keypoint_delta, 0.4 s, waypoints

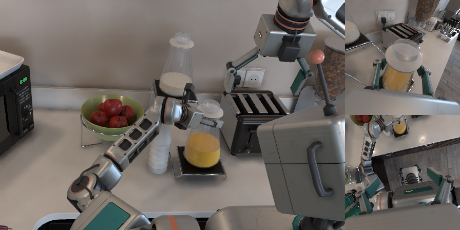R 250 428 795, -3 97 24, 99 0 13, 144. L 226 785 1218, 64 44 63, 70 -1 -71, 84. Camera 1943, 7 54 84, 99 -12 0

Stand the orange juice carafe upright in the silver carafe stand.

R500501499500499499501499498 L500508498484501517517499483
